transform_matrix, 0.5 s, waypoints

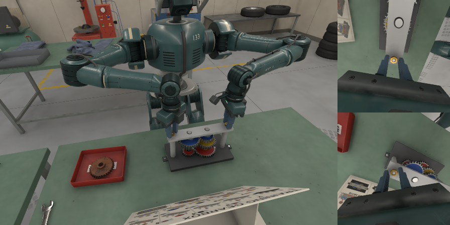R 404 -118 962, 0 0 -100, -60 80 0, 26. L 407 114 961, 0 -2 -100, -99 11 0, 26. Base. Camera 873 -216 1443, -77 14 -62, 21 98 -3
right matrix: -0.799 -0.601 -0.002 0.404 -0.601 0.799 -0.005 -0.118 0.005 -0.002 -1.000 0.962; gripper: 0.026
left matrix: -0.114 -0.993 0.001 0.407 -0.993 0.114 -0.015 0.114 0.015 -0.002 -1.000 0.961; gripper: 0.026
base: 0.000 0.000 0.000

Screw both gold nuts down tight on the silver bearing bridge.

right matrix: -0.808 -0.589 -0.003 0.404 -0.589 0.808 -0.005 -0.118 0.005 -0.002 -1.000 0.962; gripper: 0.009
left matrix: -0.130 -0.992 0.000 0.407 -0.991 0.130 -0.015 0.113 0.015 -0.002 -1.000 0.961; gripper: 0.009
